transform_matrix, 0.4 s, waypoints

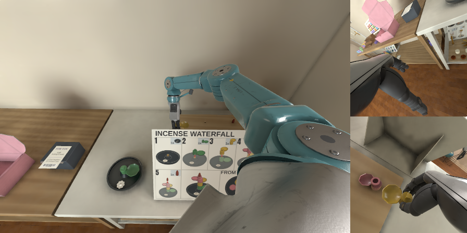R 468 -436 101, 3 -22 -98, -56 80 -20, 22, tips 15 30 123, 24 66 125, 6 67 125. L 264 312 65, -6 0 -100, -100 0 6, 96, tips 15 12 123, 21 -106 124, 4 -106 125. Base. Head -45 42. Camera 117 -60 619, 52 -53 -67, -71 -70 0
right matrix: -0.825 -0.564 0.031 0.468 -0.556 0.802 -0.219 -0.436 0.099 -0.198 -0.975 0.101; gripper: 0.022; thumb: 0.015 0.030 0.123; index: 0.024 0.066 0.125; middle: 0.006 0.067 0.125
left matrix: 0.001 -0.998 -0.058 0.264 -1.000 -0.001 0.003 0.312 -0.004 0.058 -0.998 0.065; gripper: 0.096; thumb: 0.015 0.012 0.123; index: 0.021 -0.106 0.124; middle: 0.004 -0.106 0.125
base: 0.000 0.000 0.000
head: -0.791 0.729

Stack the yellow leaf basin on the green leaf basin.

right matrix: -0.475 -0.874 0.105 0.518 -0.873 0.454 -0.178 -0.302 0.108 -0.176 -0.978 0.117; gripper: 0.007; thumb: 0.017 0.049 0.117; index: 0.022 0.055 0.122; middle: 0.005 0.057 0.121
left matrix: 0.001 -0.998 -0.058 0.264 -1.000 -0.001 0.003 0.312 -0.003 0.058 -0.998 0.065
head: -0.789 0.729
